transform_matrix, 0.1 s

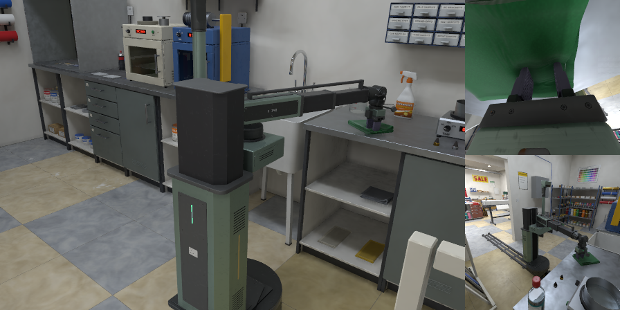R 772 -293 903, 0 0 -100, -55 -84 0, 39. Base. Camera -1202 -900 1485, 74 57 -36, 62 -79 1
matrix: 0.835 -0.550 0.003 0.772 -0.550 -0.835 0.002 -0.293 0.001 -0.003 -1.000 0.903; gripper: 0.039
base: 0.000 0.000 0.000

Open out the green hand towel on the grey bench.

matrix: 0.915 -0.404 0.002 0.765 -0.404 -0.915 0.003 -0.302 0.001 -0.003 -1.000 0.902; gripper: 0.040
